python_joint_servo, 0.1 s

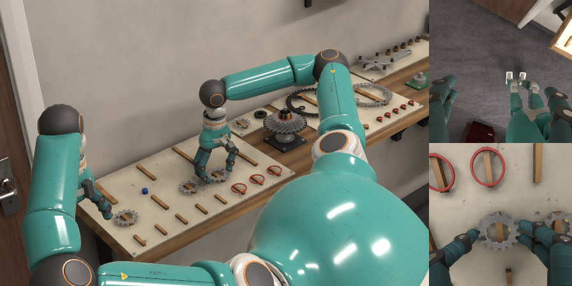R joints 103 94 -74 115 99 -82 -20, 462 -330 862, 1 2 -100, 43 90 2, 58, tips 0 -41 145, 12 34 147, -12 34 146. L joints 159 88 -94 110 -53 105 -33, 399 252 1105, 0 0 -100, 0 -100 0, 126, tips 0 75 145, 12 -74 147, -12 -74 147. Torso joints 372. Base. Camera -331 964 1913, 44 -72 -53, -87 -50 -5
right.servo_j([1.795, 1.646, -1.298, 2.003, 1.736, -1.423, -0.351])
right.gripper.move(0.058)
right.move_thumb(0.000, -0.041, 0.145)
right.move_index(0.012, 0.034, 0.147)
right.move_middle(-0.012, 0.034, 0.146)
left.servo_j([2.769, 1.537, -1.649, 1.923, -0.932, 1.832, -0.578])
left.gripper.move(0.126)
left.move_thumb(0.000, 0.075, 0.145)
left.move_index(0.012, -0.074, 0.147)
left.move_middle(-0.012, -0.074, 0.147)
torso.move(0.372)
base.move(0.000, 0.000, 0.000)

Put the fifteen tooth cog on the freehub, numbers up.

right.servo_j([1.798, 1.650, -1.293, 2.003, 1.741, -1.425, -0.353])
right.gripper.move(0.043)
right.move_thumb(0.000, -0.033, 0.144)
right.move_index(0.012, 0.029, 0.146)
right.move_middle(-0.012, 0.028, 0.145)
